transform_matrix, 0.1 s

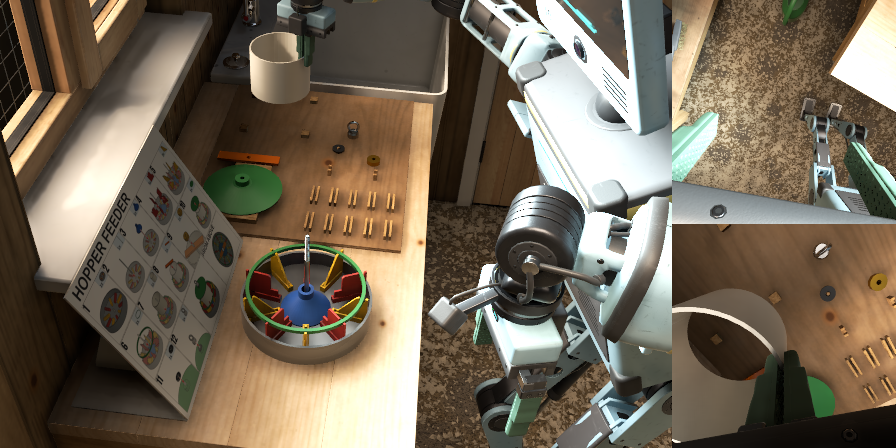R 453 -595 227, 1 0 -100, -80 60 -1, 3. L 359 375 398, 0 0 -100, 0 -100 0, 110. Base. Camera 633 862 1082, -13 -73 -67, -99 15 4
right matrix: -0.601 -0.799 0.009 0.453 -0.799 0.601 0.000 -0.595 -0.005 -0.007 -1.000 0.227; gripper: 0.003
left matrix: 1.000 0.001 0.002 0.359 0.001 -1.000 0.000 0.375 0.002 0.000 -1.000 0.398; gripper: 0.110
base: 0.000 0.000 0.000

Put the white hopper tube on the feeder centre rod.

right matrix: -0.492 -0.871 0.006 0.453 -0.871 0.492 0.010 -0.530 -0.011 -0.001 -1.000 0.244; gripper: 0.000
left matrix: 1.000 0.001 0.003 0.359 0.001 -1.000 -0.001 0.376 0.003 0.001 -1.000 0.398
